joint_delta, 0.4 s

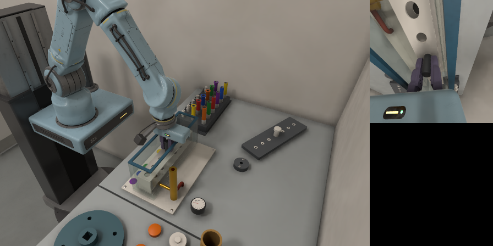R joints 10 30 5 112 -15 44 -104, 523 -51 913, 0 0 -100, -100 1 0, 15. Torso joints 491. Camera 857 -538 1464, -38 69 -62, 88 48 0

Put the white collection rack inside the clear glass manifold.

R500501500500500500501515
